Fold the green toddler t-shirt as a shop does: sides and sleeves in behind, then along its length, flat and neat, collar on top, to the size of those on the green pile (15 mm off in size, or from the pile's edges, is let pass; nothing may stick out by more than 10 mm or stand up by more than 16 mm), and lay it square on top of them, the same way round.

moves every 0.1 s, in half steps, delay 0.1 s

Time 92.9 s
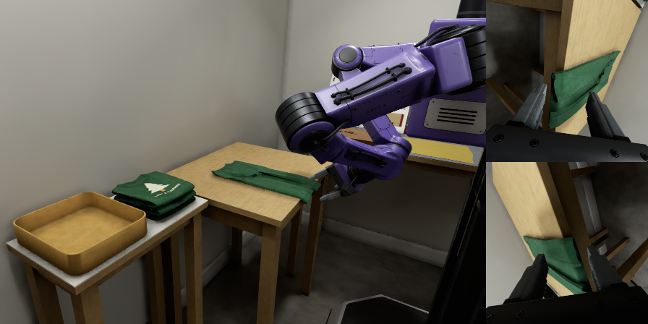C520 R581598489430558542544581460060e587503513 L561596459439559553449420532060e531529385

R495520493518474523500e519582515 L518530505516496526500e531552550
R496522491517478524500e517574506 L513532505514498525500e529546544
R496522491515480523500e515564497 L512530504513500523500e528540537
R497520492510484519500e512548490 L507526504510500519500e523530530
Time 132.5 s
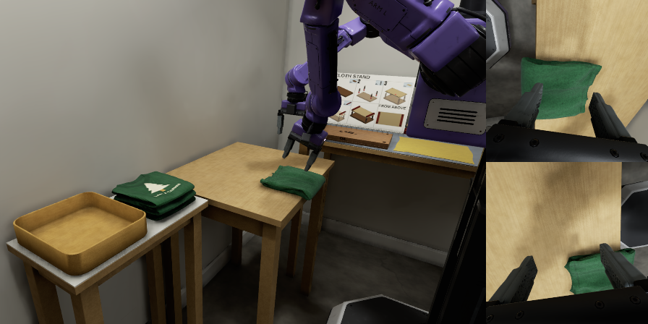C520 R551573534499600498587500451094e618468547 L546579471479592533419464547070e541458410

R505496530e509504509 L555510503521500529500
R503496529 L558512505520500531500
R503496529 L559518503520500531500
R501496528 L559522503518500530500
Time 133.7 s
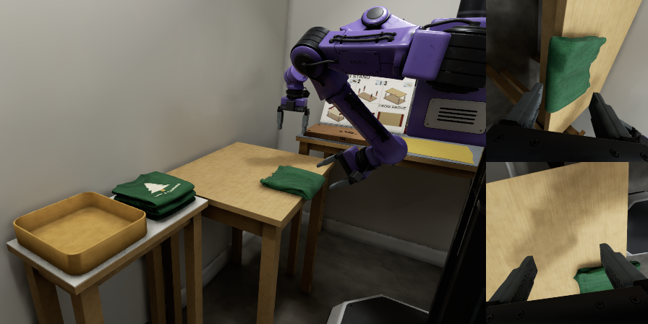C520 R553572546500600500587500451094e621469550 L571591472441558557449419529070e543497437

R497498514 L519530507517500532500
R498500512 L515532506517500532500
R498500512 L512532506517500533500
R499500511 L511532506517502533500
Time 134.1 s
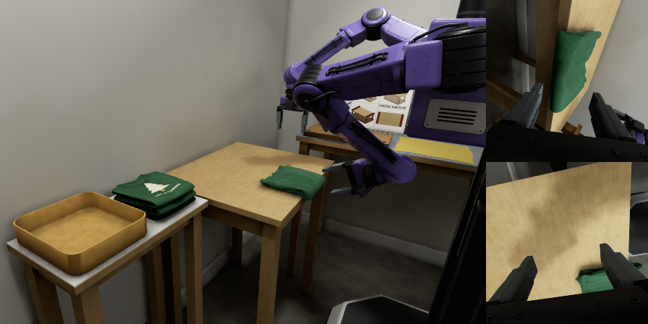C520 R552572548500600500587500451094e621470551 L574596473433541561463409521070e545518435

R497498510 L511532506517502532500
R497498510 L509532505517502532500e529596461
R496500507 L507530504517502529500e527590451
R497500505 L506528501514500525500e524580449
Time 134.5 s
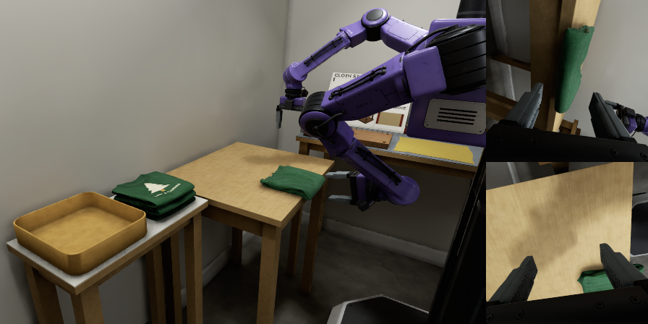C520 R552572550500600500587500451094e622470551 L575601474427523565480403512070e550533432

R498500504 L503524499511500522500e521560459
L503518499510500516500e517544471
R499500502 Le511524483
hold
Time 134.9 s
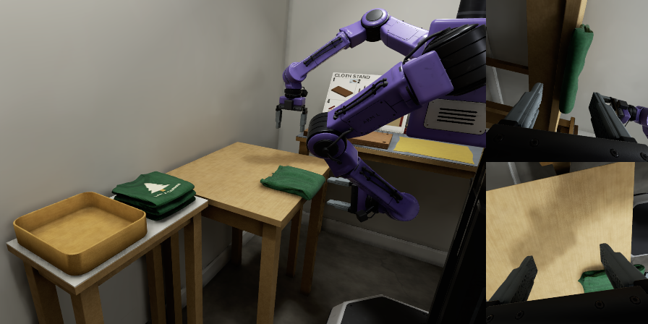C520 R552572551500600500587500451094e621471551 L576604474425510566491401505070e554544425

L500502500
hold
hold
hold
L497500501
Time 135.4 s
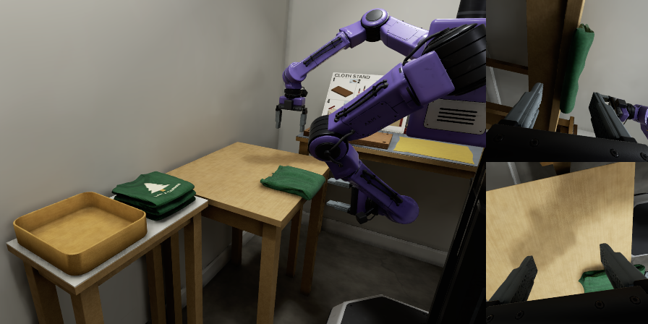C520 R551572551500600500587500451094e621471551 L576605474425509566492400504070e554546424

L494500503
L487500507
L482498509
L478498511
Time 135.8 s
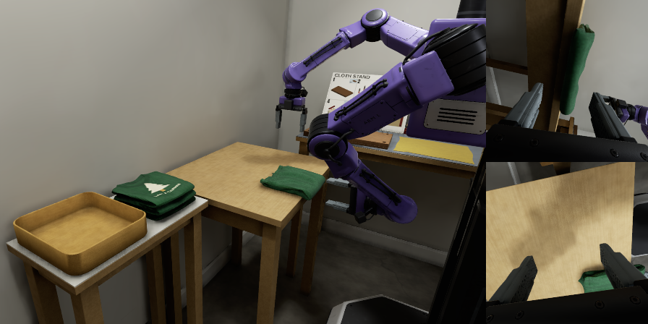C520 R551572551500600500587500451094e621471551 L575605475425509566492400504070e554545424

L476498512
L475500514
L472500515
L474500516
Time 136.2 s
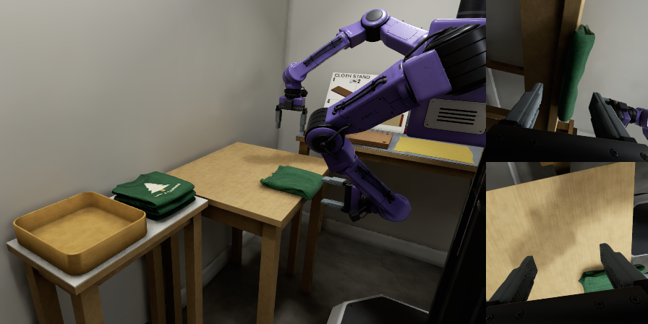C520 R551572551500600500587500451094e621471551 L571605477425509566492400504070e553542427

L472498515
L473498513
L473498513
L476500512
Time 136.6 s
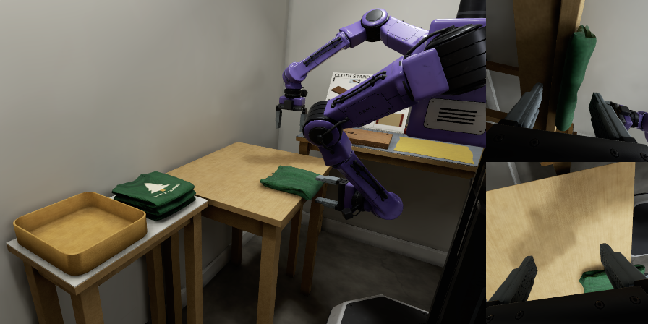C520 R551572551500600500587500451094e621471551 L567605479425509566492400504070e552538430

L477500513
L481500510
L487500507
hold
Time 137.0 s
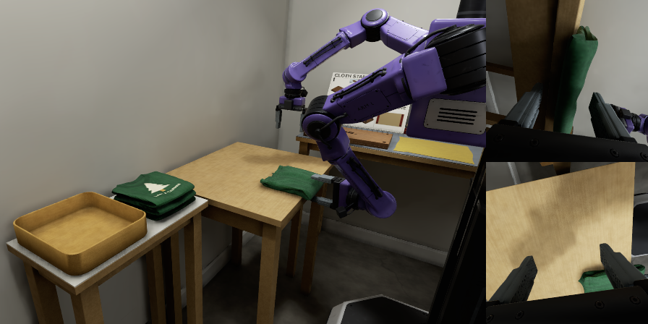C520 R551572551500600500587500451094e621471551 L563605481425509566492400504070e552536432

hold
hold
hold
L500500500500500500497
hold
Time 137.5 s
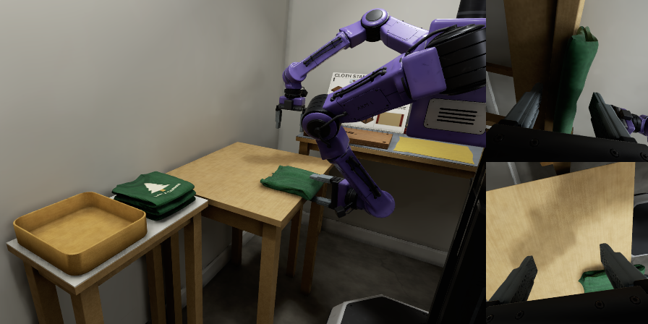C520 R551572551500600500587500451094e621471551 L563605482425509566492400504070e552535432

L500500500500500500497
hold
L500498500500500500497
hold
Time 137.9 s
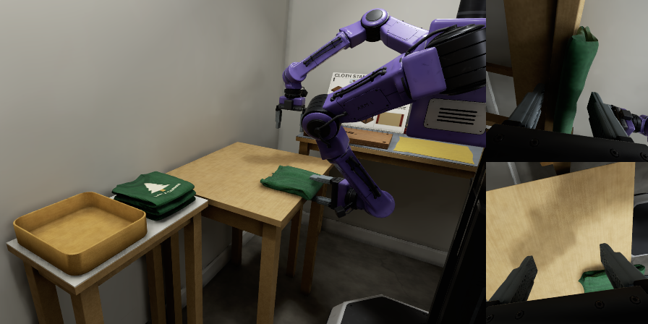C520 R551572551500600500587500451094e621471551 L563605482425509566492400504062e552535433

L500500500500500500497
L500500500
L500500500500500500497
hold
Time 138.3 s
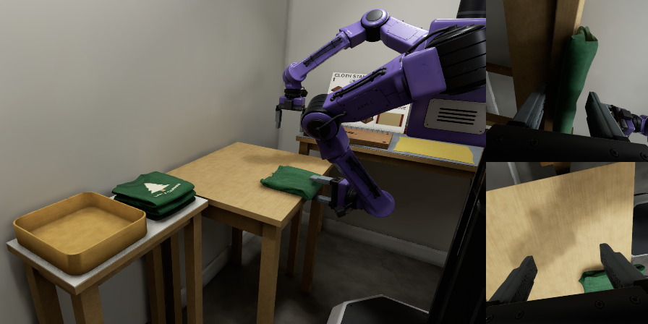C520 R551572551500600500587500451094e621471551 L563604482425509566492400504056e552535433

L500500500500500500497
hold
L500500500500500500497
hold
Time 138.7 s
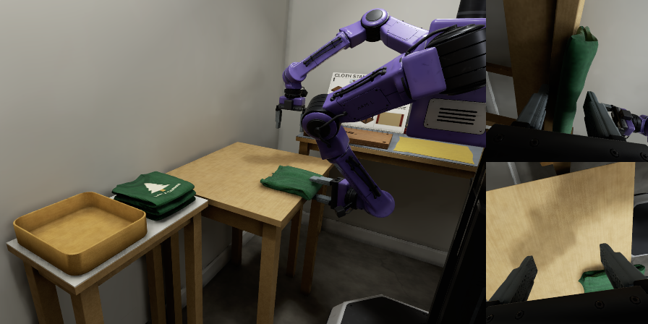C520 R551572551500600500587500451094e621471551 L563604482425509566492400504050e552535433

L500500500500500500497
hold
L500500500500500500497
hold
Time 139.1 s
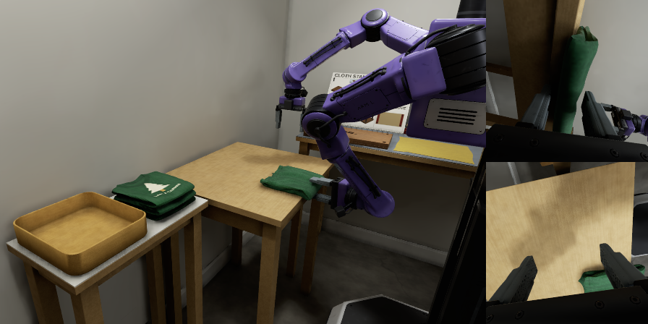C520 R551572551500600500587500451094e621471551 L563605482425509566492400504044e552535433

L500500500500500500497
hold
L500500500500500500497
hold
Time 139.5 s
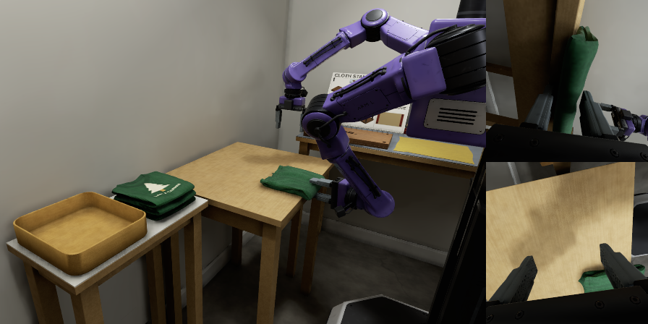C520 R551572551500600500587500451094e621471551 L563605482425509566492400504038e552535433

L500500500500500500497
hold
L501500498500500500497
hold
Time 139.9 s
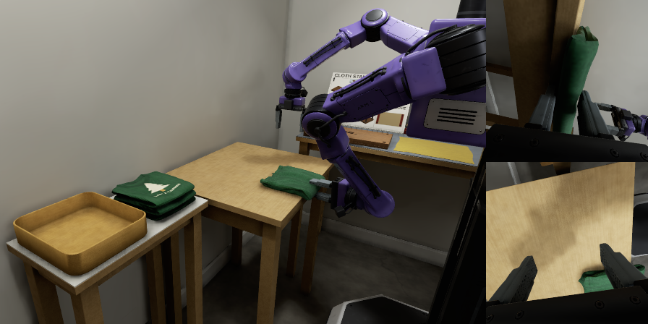C520 R551572551500600500587500451094e621471551 L563605482425509566492400504032e552535433

L501500498500500500497
hold
L500498500500500500497
hold
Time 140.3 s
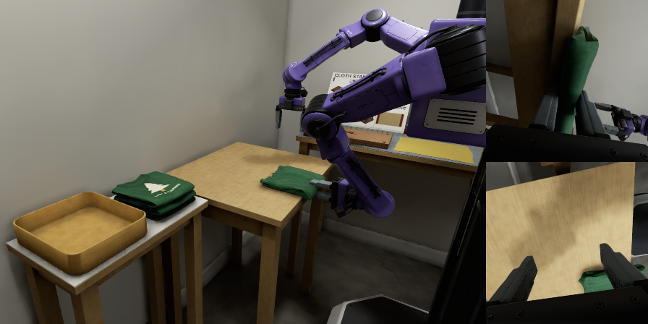C520 R551572551500600500587500451094e621471551 L563605482425509566492400504026e552535433

L500500500500500500497
L500500500
L500500500500500500497
hold
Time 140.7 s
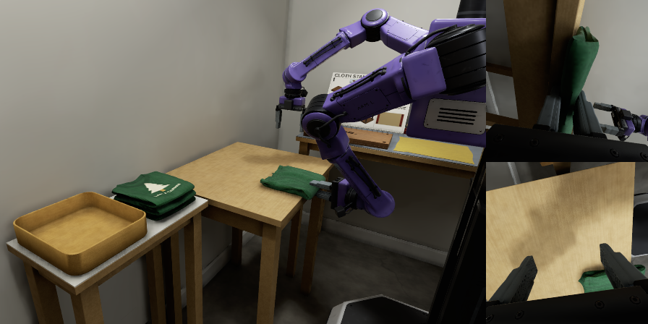C520 R551572551500600500587500451094e621471551 L563604482425509566492400504020e552535433

L500500500500500500497
hold
L500500500500500500497
hold
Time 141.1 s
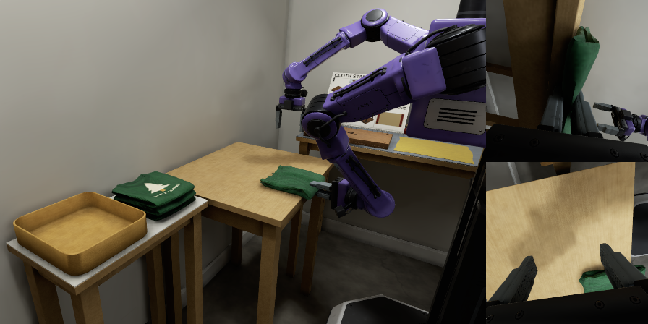C520 R551572551500600500587500451094e621471551 L563604482425509566492400504014e552535433

L500500500500500500497
hold
L500500500500500500497
hold
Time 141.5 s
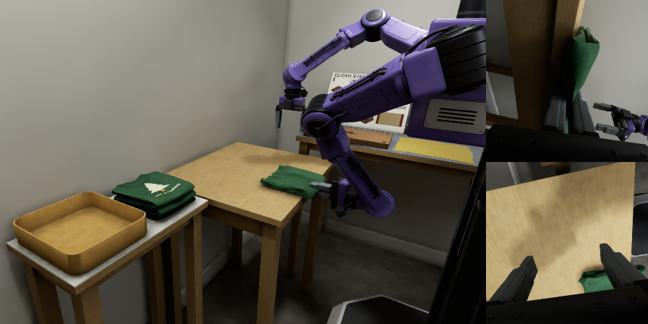C520 R551572551500600500587500451094e621471551 L563605482425509566492400504009e552535433

hold
hold
L500500500500500500497
L500500500500500500507
hold
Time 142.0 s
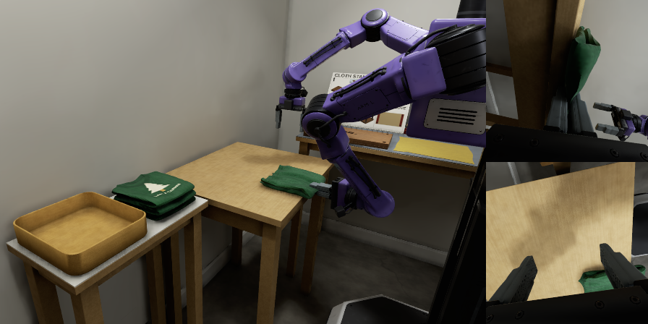C520 R551572551500600500587500451094e621471551 L563605482425509566492400504008e552535433

hold
hold
hold
L500498500
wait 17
L501498498
hold
hold
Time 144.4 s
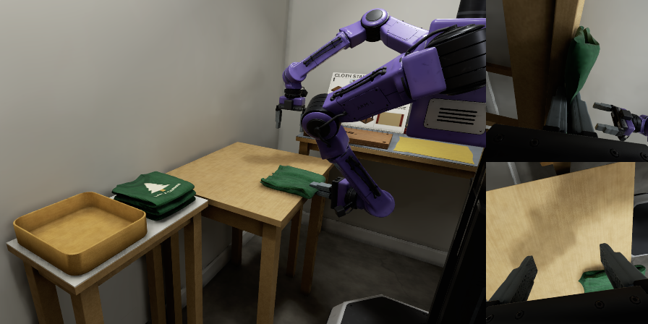C520 R551572551500600500587500451094e621471551 L563604482425509566492400504009e552535433

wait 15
L500496500499500497504
L500492500497500494500
L500486500494500490500
L500482500491500486500
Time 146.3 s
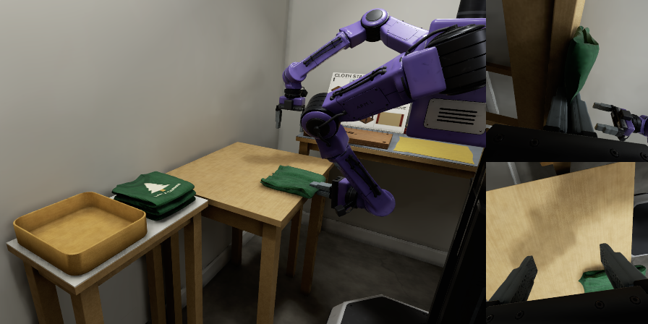C520 R551572551500600500587500451094e621471551 L563604482425510566491401505008e551534433

L500476500490500481500
L497472501489500478500
L497470501488500476500
L497470501488500476500
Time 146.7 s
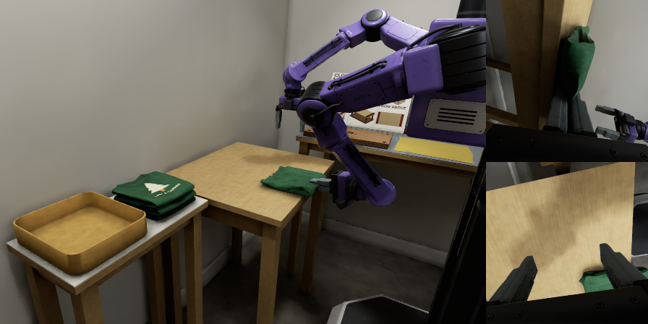C520 R551572551500600500587500451094e621471551 L563600482427520565482402510008e549526435

L500470500486500475500
L499468502486500475500
L497468501486500475500
L497468501486500475500
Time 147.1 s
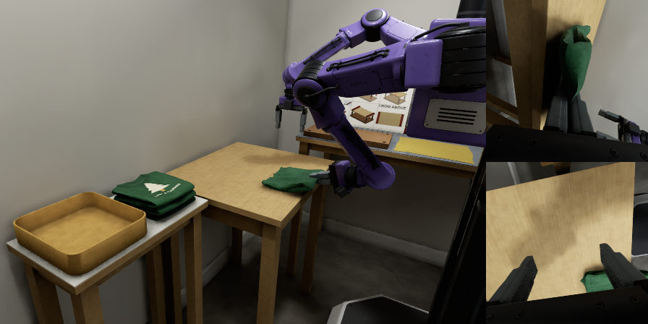C520 R551572551500600500587500451094e621471551 L562596482431535563469406517008e545514437

L497470501485500477500
L497470501485500477500
L496468503487500477500
L494468503488500476500
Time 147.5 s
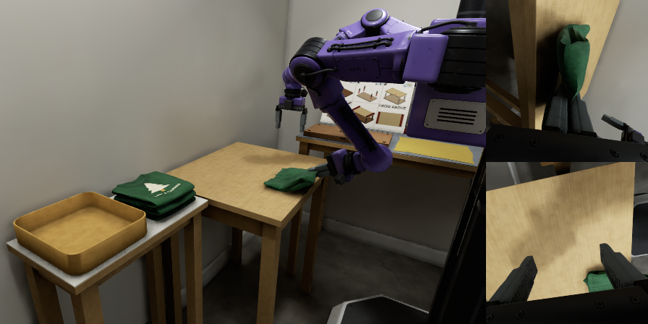C520 R551572551500600500587500451094e621471551 L562591482436548560457413525008e543502436

L491468504488500476500
L490468506488500476500
L490468506488500476500
L489468508488500476500
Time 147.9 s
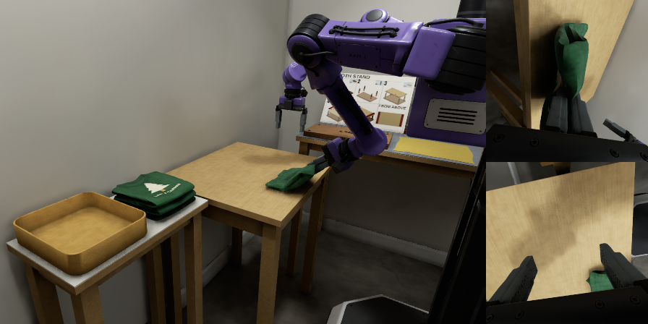C520 R551572551500600500587500451094e621471551 L560586483443560556447421530008e540490432

L487468507488500476500e483444451
L487468507488500476500e484448449
L487468507487500477500
L486468509487500477500
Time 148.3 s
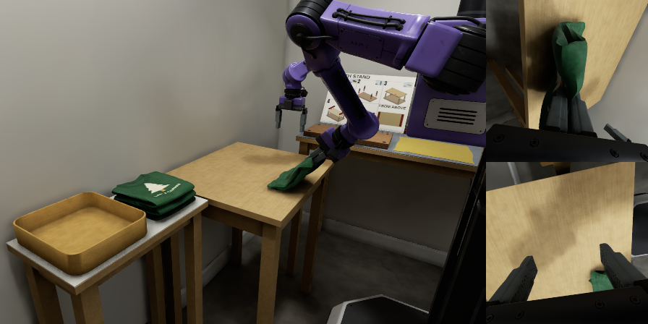C520 R551572551500600500587500451094e621471551 L559581484451571551437431536008e537481425

L486468509487500477500
L486468509488500476500
L487468507490500477500
L487468507489500478500
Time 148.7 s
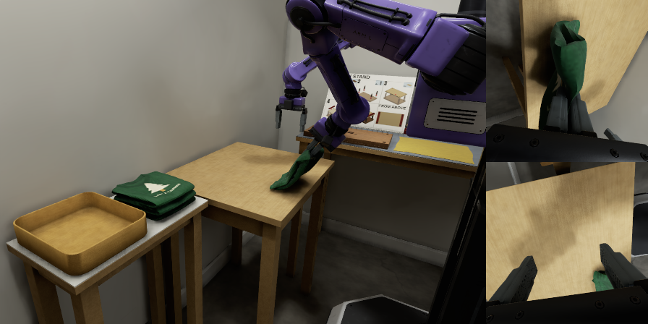C520 R551572551500600500587500451094e621471551 L556576485460580545429442540008e536473418

L485470508490500479500
L484470510490500479500
L483470511490500479500
L484470510489500478500
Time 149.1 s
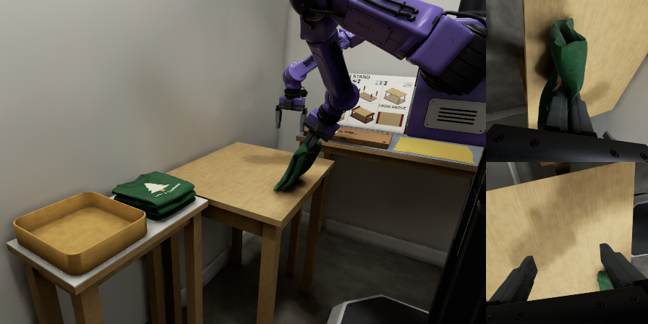C520 R551572551500600500587500451094e621471551 L554572486470586540423453543008e536468412

L484468510490500481500
L486468511490502479500
L486468511490502479500
L484468510490500479504
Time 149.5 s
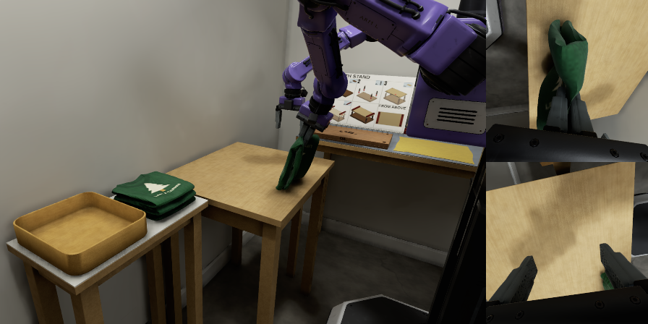C520 R551572551500600500587500451094e621471551 L551567488480591535419464546008e536464408

L485468508490500481500
L486468506490500481500
L487468507490500481500
L488466505490500481500
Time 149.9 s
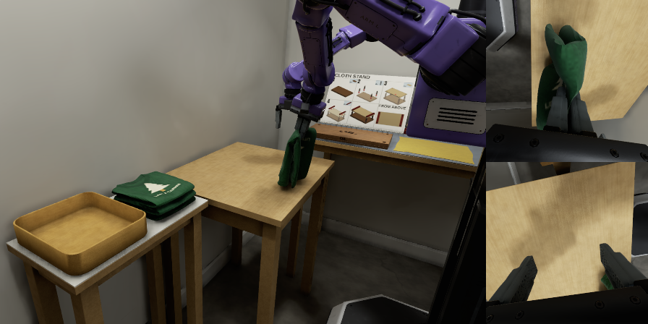C520 R551572551500600500587500451094e621471551 L549562489489595530416476548008e535464405

L488464505491500482500
L491464504491500482500
L489464503490500484500
L491464504490500484500
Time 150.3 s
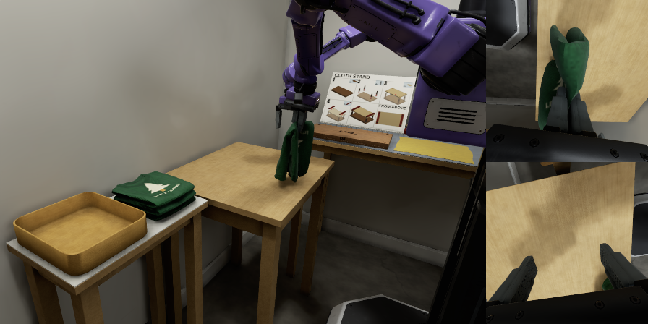C520 R551572551500600500587500451094e621471551 L547557490499597525414487549008e534466403

L492466503492500485500
L492468503493500487500e494512495
L493474501494500490500e496510495
L496480500496500491500
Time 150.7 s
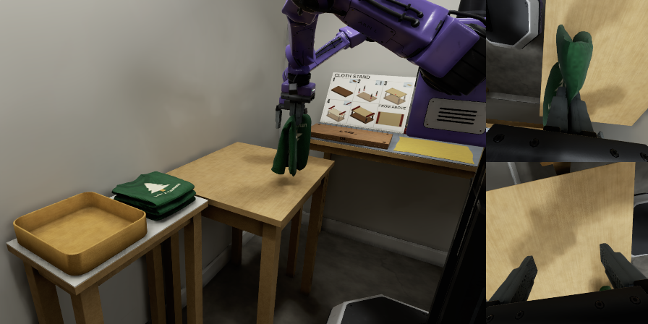C520 R551572551500600500587500451094e621471551 L546551491507598520413496549008e533467402

hold
hold
L500498500
hold
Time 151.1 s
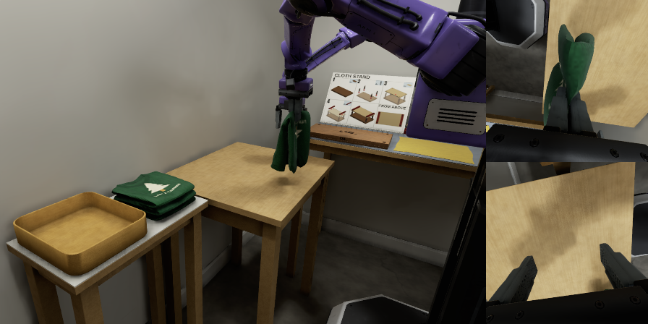C520 R551572551500600500587500451094e621471551 L545549491510598518413500549008e533468402

hold
hold
hold
hold
hold
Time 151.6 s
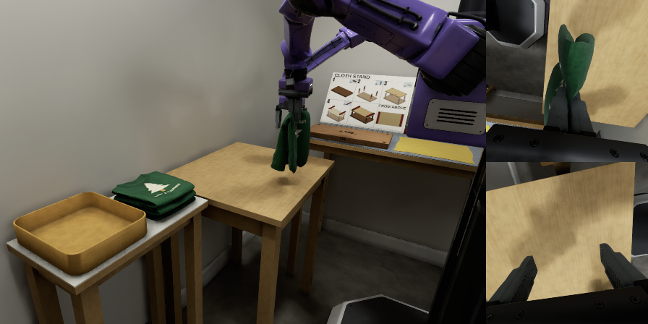C520 R551572551500600500587500451094e621471551 L545549491511598518413500549008e533468402

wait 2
L496498498500496500500
L495496497500492500500
L492496494500486500500
L488494492500480500500
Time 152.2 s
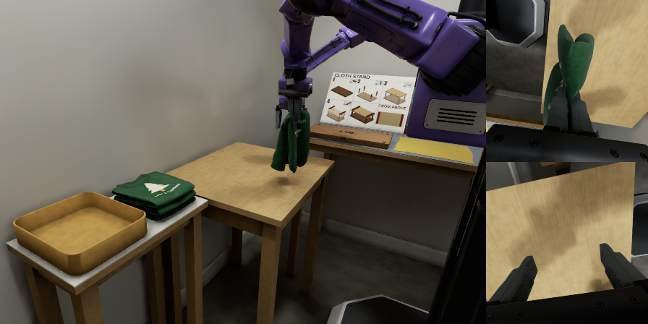C520 R551572551500600500587500451094e621471551 L544548491510598518412500547008e533468401

L486494488500474500500
L482492486500470500500
L481492485500468500500
L480492487500466500500
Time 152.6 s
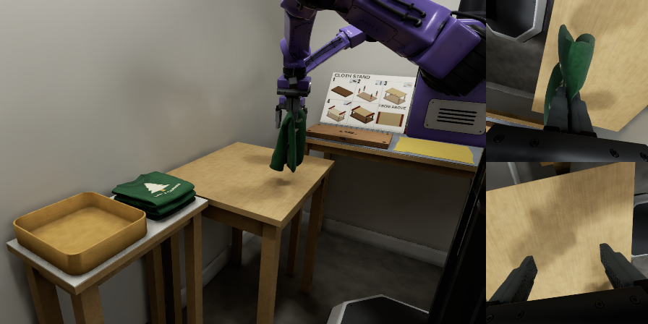C520 R551572551500600500587500451094e621471551 L542548489508598520406500535008e534466400

L480492487500466500500
L480492487500466500500
L479492485500466500500e508484488
L479492485500464500500e508484488
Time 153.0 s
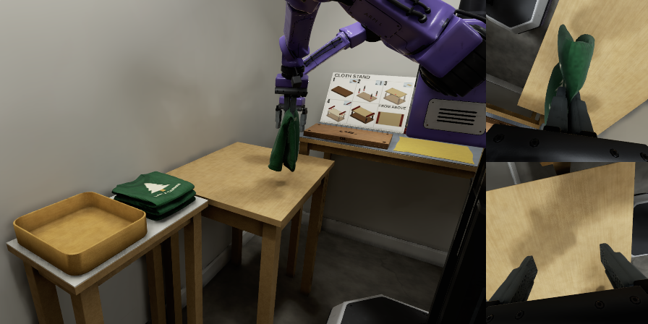C520 R551572551500600500587500451094e621471551 L539546487504598521401500517008e535462398

L479494485500464500500e507484490
L481494485500464500500e510482494
L481494485497466501500
L481494485498466499500
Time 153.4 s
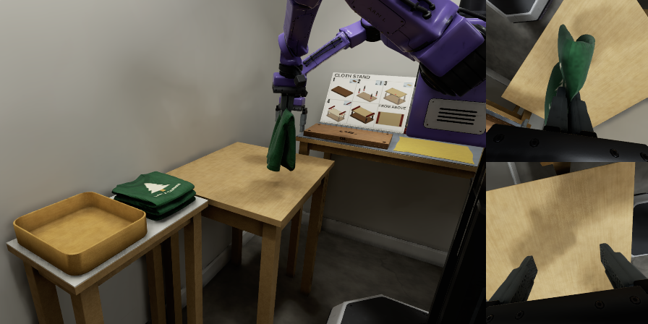C520 R551572551500600500587500451094e621471551 L535545485500598521400500497008e536460396

L481492485500466500500
L479494485500466500500
L479492485500466500500
L479494485500466500500
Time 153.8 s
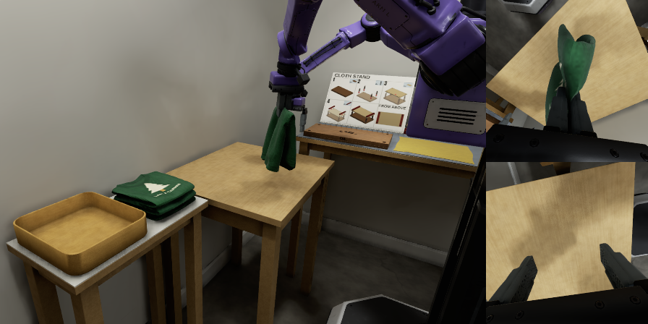C520 R551572551500600500587500451094e621471551 L532544483496598520402500479008e538456395

L480494487500464500500
L480494487499464502500e512486499
L478494486499466502500e512486499
L479494485499466502500
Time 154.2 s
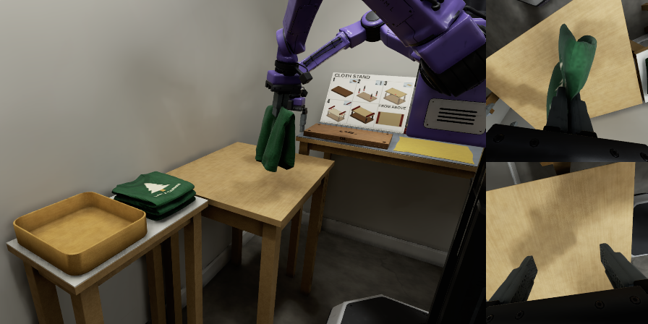C520 R551572551500600500587500451094e621471551 L529544481492598519408500461008e541454395

L479494485500466500500
L479494485500466500500
L479494485500464500500
L481494485500464500500
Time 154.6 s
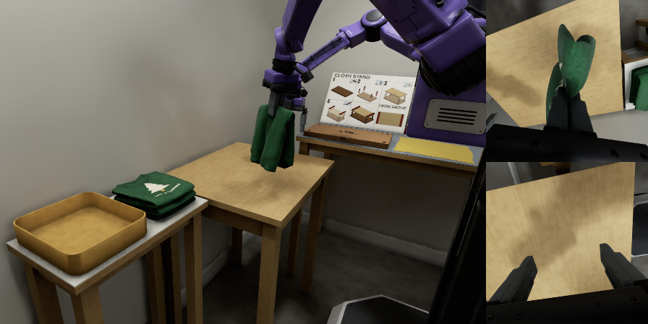C520 R551572551500600500587500451094e621471551 L526543478489598517417500445008e543451395

L479494485500464500500
L481496485500466500500
L479496485500466500500e510490503
L479496485500466500500
